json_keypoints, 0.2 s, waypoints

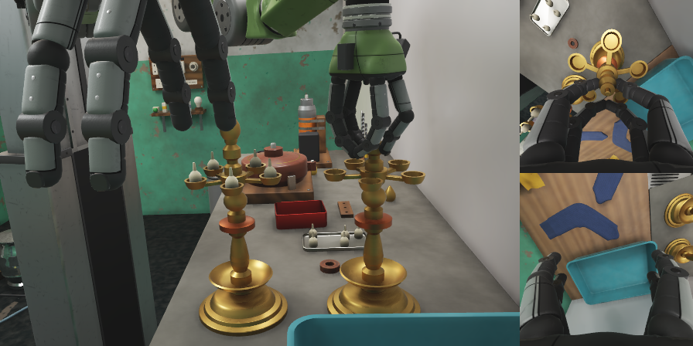R 386 -513 342, 0 0 -100, 0 100 0, 126, tips 18 -74 147, 18 74 147, -18 74 147, -18 -74 147. L 479 -145 251, -1 0 -100, 86 -52 -1, 17, tips 19 18 145, 18 -15 145, -18 -4 145, -18 4 145. Base. Camera 540 -766 391, -31 91 -27, 95 31 -6
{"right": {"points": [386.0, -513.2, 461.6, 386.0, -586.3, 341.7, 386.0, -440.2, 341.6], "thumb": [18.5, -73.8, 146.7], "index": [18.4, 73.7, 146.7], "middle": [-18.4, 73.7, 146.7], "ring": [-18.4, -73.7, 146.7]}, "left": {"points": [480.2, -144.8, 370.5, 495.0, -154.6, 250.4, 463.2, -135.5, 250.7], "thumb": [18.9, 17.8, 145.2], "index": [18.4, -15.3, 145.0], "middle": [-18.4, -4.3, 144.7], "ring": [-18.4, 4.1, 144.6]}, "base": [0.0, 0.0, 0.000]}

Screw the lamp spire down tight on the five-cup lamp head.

{"right": {"points": [385.4, -512.9, 461.9, 385.5, -586.1, 342.0, 385.5, -440.0, 341.8]}, "left": {"points": [478.4, -144.5, 368.7, 487.4, -150.2, 248.6, 468.8, -138.1, 248.7], "thumb": [18.5, -25.8, 114.2], "index": [18.4, 38.1, 95.6], "middle": [-18.4, 45.8, 88.9], "ring": [-18.4, -46.0, 88.8]}}
